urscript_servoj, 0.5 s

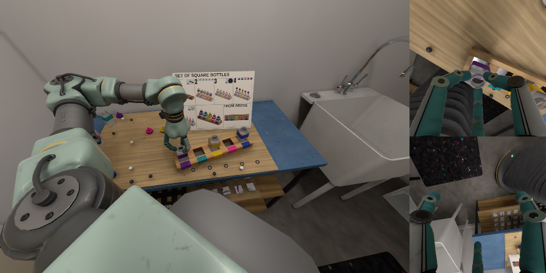R joints -7 112 22 117 -101 112 87, 334 -420 278, 0 0 -100, 0 100 0, 142, tips 0 -82 147, 71 41 147, -71 41 147. L joints 91 71 -90 134 -123 111 45, 333 315 118, -4 -1 -100, 95 30 -4, 27, tips 0 20 146, 19 -11 147, -20 -10 146. Torso joints 344. Base. Head 32 47. Camera 91 42 558, 57 37 -73, 54 -84 0
servoj([-0.1202, 1.9581, 0.3887, 2.0485, -1.7547, 1.9631, 1.5163]) # right
rq_move(0) # right
set_thumb([0.000, -0.082, 0.147]) # right
set_index([0.071, 0.041, 0.147]) # right
set_middle([-0.071, 0.041, 0.147]) # right
servoj([1.5919, 1.2416, -1.5687, 2.3421, -2.1381, 1.9305, 0.7820]) # left
rq_move(206) # left
set_thumb([0.000, 0.020, 0.146]) # left
set_index([0.019, -0.011, 0.147]) # left
set_middle([-0.020, -0.010, 0.146]) # left
set_torso([0.344])
set_base([0.000, 0.000, 0.0000])
set_head([0.5652, 0.8199])

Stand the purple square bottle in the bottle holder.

servoj([-0.1192, 1.9578, 0.3882, 2.0489, -1.7550, 1.9637, 1.5162]) # right
servoj([1.6426, 1.2397, -1.5471, 2.3371, -2.1073, 1.9864, 0.7537]) # left
rq_move(177) # left
set_thumb([0.000, 0.030, 0.146]) # left
set_index([0.026, -0.015, 0.146]) # left
set_middle([-0.025, -0.015, 0.146]) # left
set_base([0.000, 0.000, 0.0003])
